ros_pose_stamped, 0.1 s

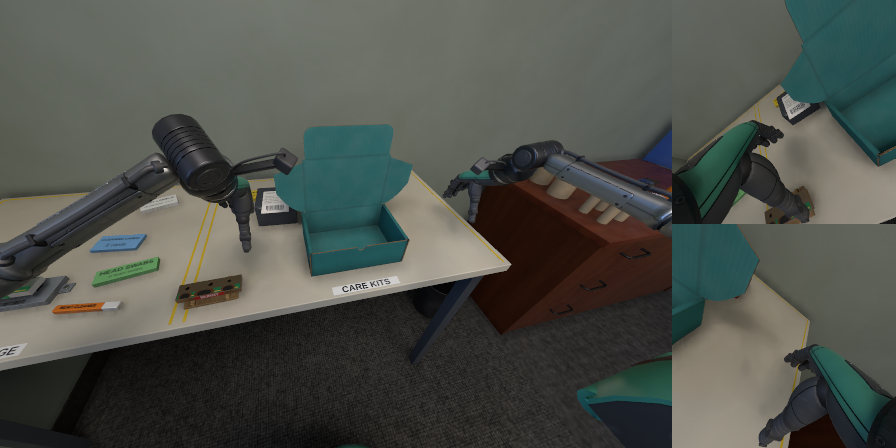R 562 -516 926, 1 0 -100, 100 -7 1, 96, tips 15 -12 123, 21 106 124, 4 106 125, -13 107 122, -28 104 102. L 529 47 983, 0 0 -100, -100 0 0, 96, tips 15 12 123, 21 -106 124, 4 -106 125, -13 -107 122, -28 -104 102. Base. Head -15 32. Camera 151 -24 1284, 73 -23 -64, -26 -96 4
right_pose: {position: {x: 0.5616, y: -0.5160, z: 0.9263}, orientation: {x: 0.730, y: 0.683, z: 0.002, w: 0.006}}
right_gripper: {position: 0.0960}
right_thumb: {thumb_x: 0.0150, thumb_y: -0.0120, thumb_z: 0.1231}
right_index: {index_x: 0.0211, index_y: 0.1057, index_z: 0.1242}
right_middle: {middle_x: 0.0040, middle_y: 0.1063, middle_z: 0.1253}
right_ring: {ring_x: -0.0125, ring_y: 0.1067, ring_z: 0.1216}
right_little: {little_x: -0.0282, little_y: 0.1044, little_z: 0.1022}
left_pose: {position: {x: 0.5292, y: 0.0466, z: 0.9831}, orientation: {x: -0.707, y: 0.707, z: 0.000, w: 0.000}}
left_gripper: {position: 0.0960}
left_thumb: {thumb_x: 0.0151, thumb_y: 0.0120, thumb_z: 0.1231}
left_index: {index_x: 0.0211, index_y: -0.1057, index_z: 0.1242}
left_middle: {middle_x: 0.0040, middle_y: -0.1062, middle_z: 0.1253}
left_ring: {ring_x: -0.0125, ring_y: -0.1069, ring_z: 0.1216}
left_little: {little_x: -0.0281, little_y: -0.1044, little_z: 0.1022}
base: {forward: 0.0000, left: 0.0000, turn_left: 0.000}
head: {pan: -0.270, tilt: 0.555}

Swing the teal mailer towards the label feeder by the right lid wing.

right_pose: {position: {x: 0.5618, y: -0.5156, z: 0.9264}, orientation: {x: 0.730, y: 0.683, z: 0.002, w: 0.005}}
right_thumb: {thumb_x: 0.0149, thumb_y: -0.0120, thumb_z: 0.1231}
left_pose: {position: {x: 0.5294, y: 0.0470, z: 0.9830}, orientation: {x: -0.707, y: 0.707, z: 0.000, w: 0.000}}
base: {forward: 0.0022, left: 0.0033, turn_left: 0.004}
